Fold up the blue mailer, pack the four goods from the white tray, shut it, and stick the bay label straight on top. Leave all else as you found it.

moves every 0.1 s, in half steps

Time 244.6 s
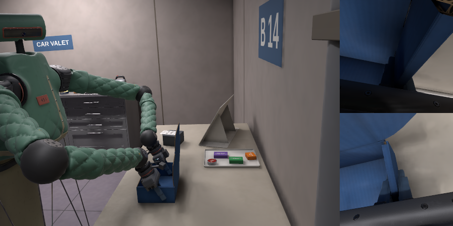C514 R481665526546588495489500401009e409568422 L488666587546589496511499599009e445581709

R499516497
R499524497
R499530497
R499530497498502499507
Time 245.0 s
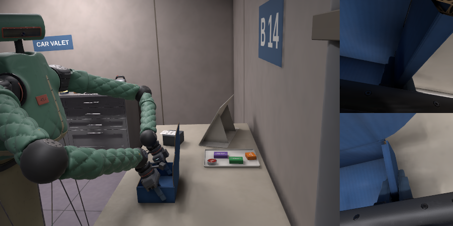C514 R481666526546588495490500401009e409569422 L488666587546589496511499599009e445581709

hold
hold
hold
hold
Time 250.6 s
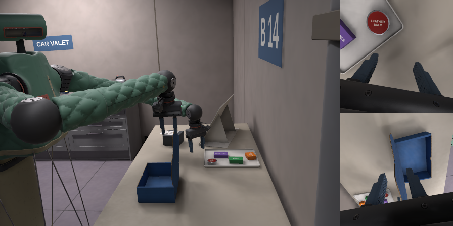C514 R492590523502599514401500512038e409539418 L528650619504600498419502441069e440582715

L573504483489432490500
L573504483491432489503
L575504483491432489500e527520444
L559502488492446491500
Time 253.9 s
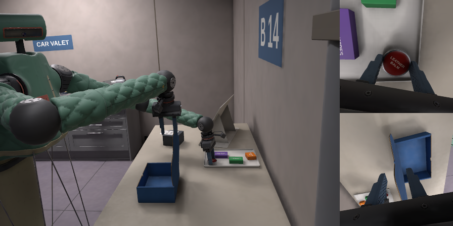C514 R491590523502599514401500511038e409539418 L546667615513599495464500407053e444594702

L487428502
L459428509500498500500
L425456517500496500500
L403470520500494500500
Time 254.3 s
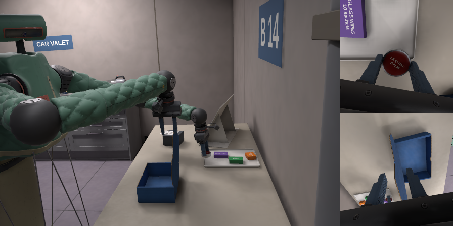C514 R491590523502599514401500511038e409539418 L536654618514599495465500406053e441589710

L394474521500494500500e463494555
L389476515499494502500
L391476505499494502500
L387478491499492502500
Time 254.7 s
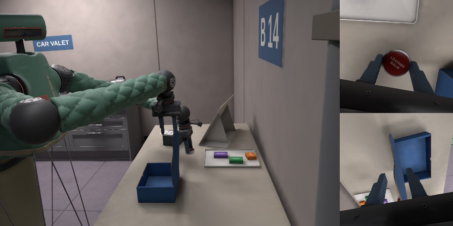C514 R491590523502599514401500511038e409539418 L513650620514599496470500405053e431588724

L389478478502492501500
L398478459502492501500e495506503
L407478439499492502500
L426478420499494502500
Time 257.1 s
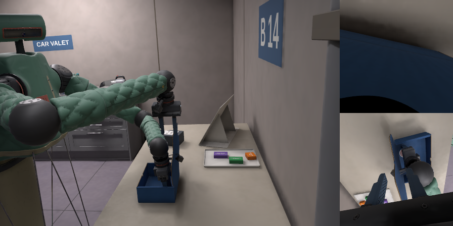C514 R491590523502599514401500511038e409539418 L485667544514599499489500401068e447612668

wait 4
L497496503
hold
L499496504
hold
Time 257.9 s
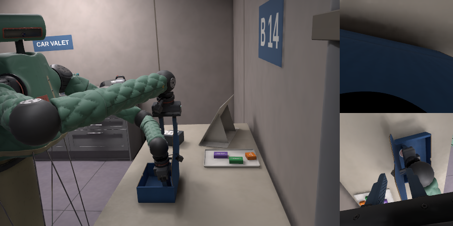C514 R491590523502599514401500511038e409539418 L485667545514599499489500401068e447612668

hold
L497452503e515480494
L492406506e523464499
L472388514e520462511
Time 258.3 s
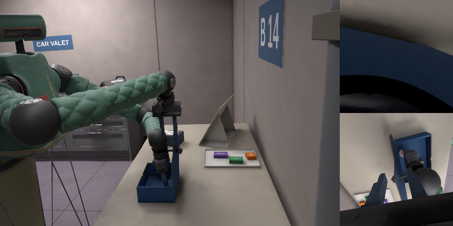C514 R492590523502599514401500511038e409539418 L485658545514599498489500401068e449608669

L450410530
L458436556
L482466578
L501488597500502500500
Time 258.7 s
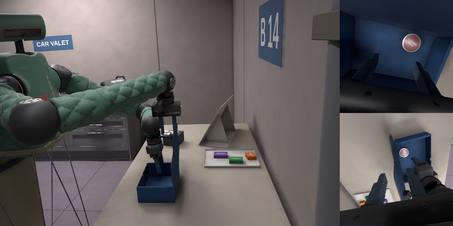C514 R491590523502599514401500511038e409539418 L478644558514599498489500401068e448604680

L509500611e472480596
L512504614e468476595
L515502617
L519502612500502500500
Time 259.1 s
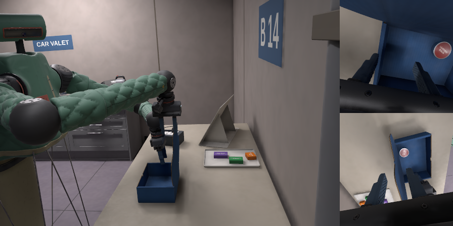C514 R492590523502599514401500511038e409539418 L481645579514599498488500401068e441599702

L524504609
L531504610502502501500
L538504608e464470568
L546506602e469468559
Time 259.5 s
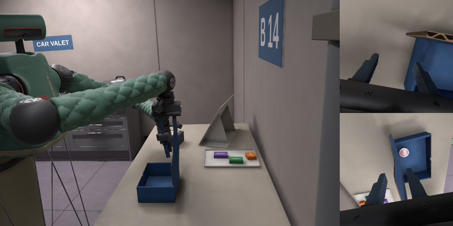C514 R491590523502599514401500511038e409539418 L489646605514599498486500401068e432594719

L555506599500502500500e473472550
L567504582e486478529
L583504574
L590506558501502498500
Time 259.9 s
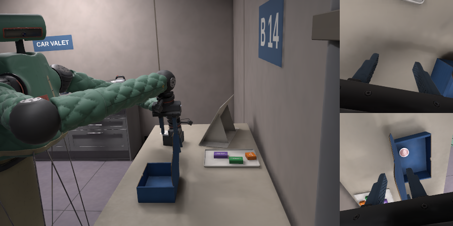C514 R491590523502599514401500511038e409539418 L505648622513599498485500401068e427588728

L597506550
L600504542
L605504540
L607506532500502500500
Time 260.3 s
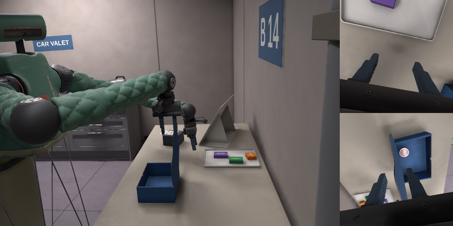C514 R492590523502599514401500511038e409539418 L527650631513599498484500401068e430587725

L607504526e549500443
L607504521501502498500e551498437
L609504522e553500429
L609504522e557500420
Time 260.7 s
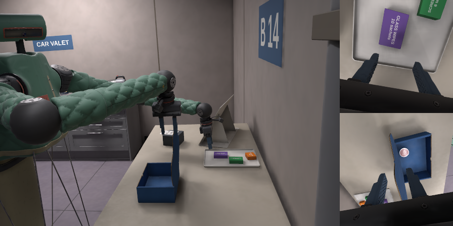C514 R492590523502599514401500511038e409539418 L550652637513599497483500401068e439586715

L600502521
L563500513501502498500
hold
hold
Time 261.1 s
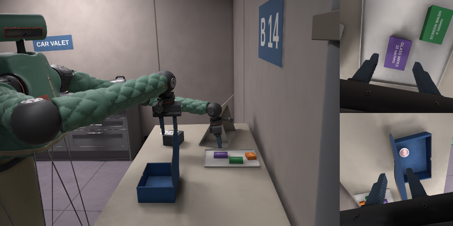C514 R492590523502599514401500511038e409539418 L562653639513599497482500402068e445585707

L496494499
hold
hold
L499498496
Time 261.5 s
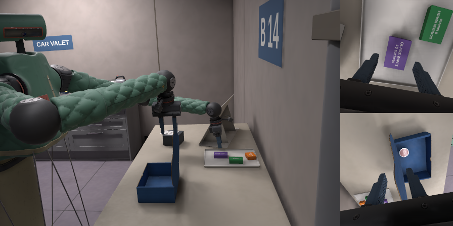C514 R491590523502599514401500511038e409539418 L561653639514599497482500402068e445585706

L499498496
hold
hold
L499526497
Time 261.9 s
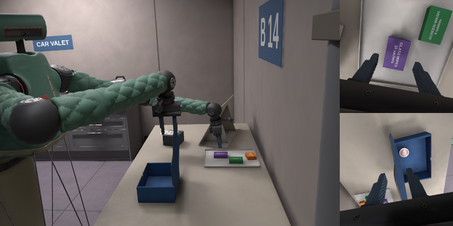C514 R492590523502599514401500511038e409539418 L562653639514599498482500402068e445585706

L499558496
L499574496
L499562497
L497538501
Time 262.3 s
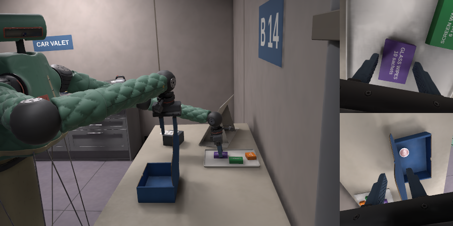C514 R492590523502599514401500511038e409539418 L562668638513599498482500402068e445591702

L496512501
L496496499
L496496499500500500497
hold
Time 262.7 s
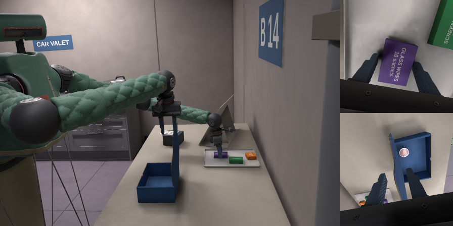C514 R491590523502599514401500511038e409539418 L562669638514599497482500402064e444592702

hold
L498496499500500500497
hold
L498496499501500498497
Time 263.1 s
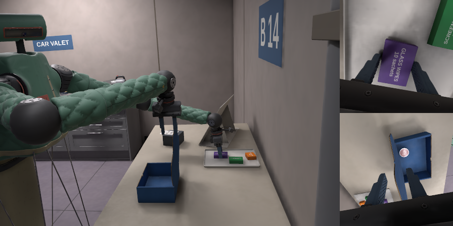C514 R492590523502599514401500511038e409539418 L562669638513599497482500402062e445592702

hold
L496496499500500500497
hold
L498496499500500500497
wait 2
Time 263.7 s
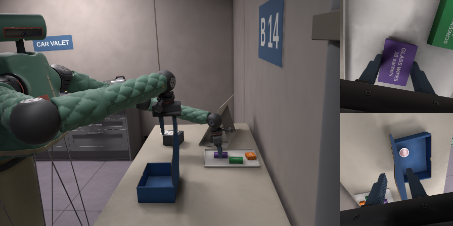C514 R491590523502599514401500511038e409539418 L562669638514599498482500402054e444592702

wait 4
L497496501
hold
hold
hold
L496456501e513484492
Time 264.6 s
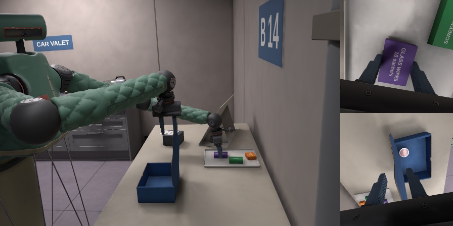C514 R491590523502599514401500511038e409539418 L562668638514599498482500402054e444592702

L488420498e513470506
L463420490
L431450479
L405466474500498500500
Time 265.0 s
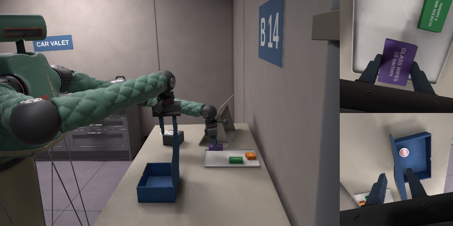C514 R491590523502599514401500511038e409539418 L552655636514599498482500402054e442587710

L391474472
L386478470499498502500e470502538
L384480469499498502500e471500535
L385478465e476500528
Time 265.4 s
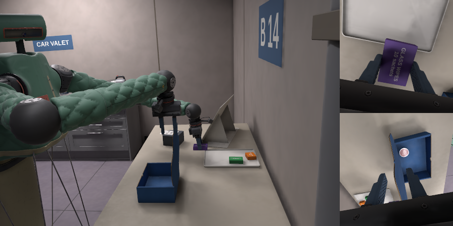C514 R491590523502599514401500511038e409539418 L532651630514599498484500401054e434586721

L386480462499498502500
L386482457
L386482455500498500500
L389480452500498500500
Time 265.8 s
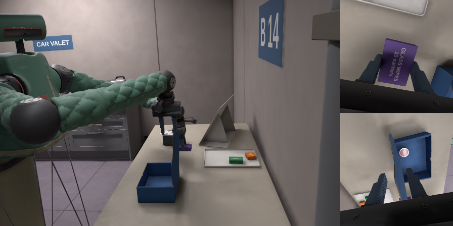C514 R491590523502599514401500511038e409539418 L508647622515599498485500401054e428587727

L393482449
L403484438499498502500e511516480
L412484422e523520463
L429486409499498502500e536528443
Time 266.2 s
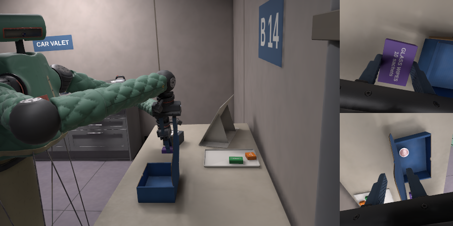C514 R491590523502599514401500511038e409540418 L488644609514599498486500401054e428590726

L439490399500498500500
L447494394500498500500
L452494391
L460496392500498500500
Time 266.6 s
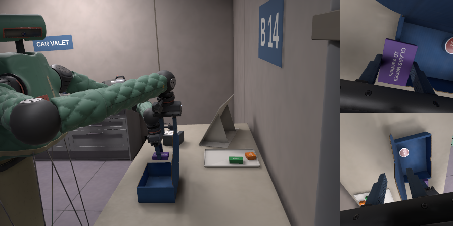C514 R492590523502599514401500511038e409539418 L476643585514599498488500401054e436598710

L467506398e541532402
L477536423e525532426
L489568456e503536454
L496588482e487540477
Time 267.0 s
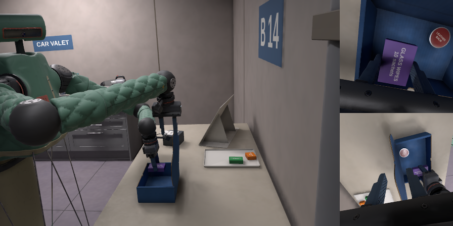C514 R491590523502599514401500511038e409540418 L472653570514599499489500401054e441605695

L497590497e481536487
L497576503
L499558504500500500511
L499530502
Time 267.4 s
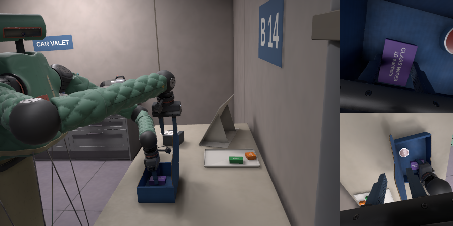C514 R491590523502599514401500511038e409539418 L472668570514599499489501401065e437611694

hold
L497498501
hold
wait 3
L499498504
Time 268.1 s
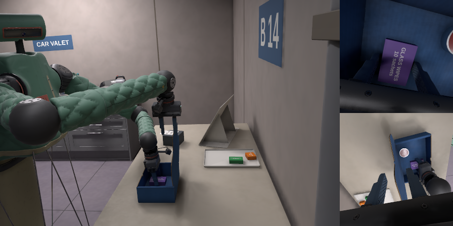C514 R491590523502599514401500511038e409539418 L472669570514599499489500401065e437612694

hold
hold
hold
L499450502
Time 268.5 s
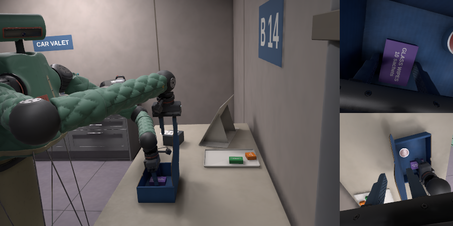C514 R491590523502599514401500511038e409539418 L472668570514599499489501401065e437611694

L499402504e525466500
L502380513e528452510
L504396531
L518428561
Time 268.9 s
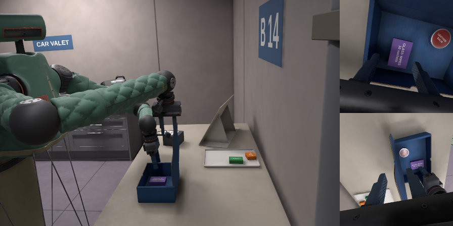C514 R491590523502599514401500511038e409539418 L473646575514599499489500401065e441603698

L531470589
L543496603
L551502606500502500500e467466573
L555506607e466466571
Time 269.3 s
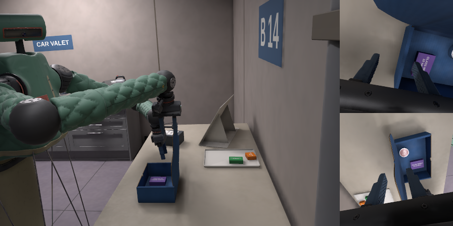C514 R491590523502599514401500511038e409539418 L483645596514599499488500401065e435596714

L556504603e469468561
L558504598
L568504593500502500500
L578506575
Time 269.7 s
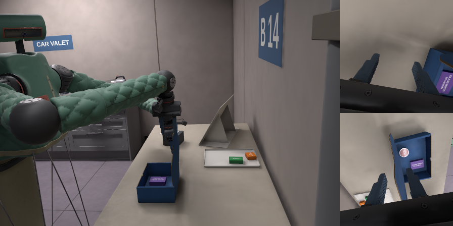C514 R491590523502599514401500511038e409540418 L496647616513599498487500401065e428589727

L592506558
L606506538
L613506523501502498500e540498456
L611506508e548498444
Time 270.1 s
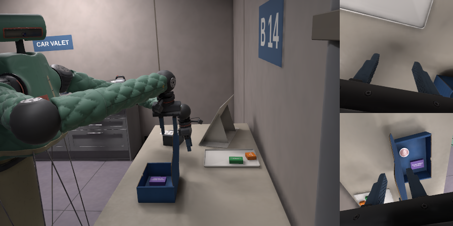C514 R492590523502599514401500511038e409539418 L519649624513599498486500401065e431588724

L611504502
L612504493
L610504486501502498500
L611504483
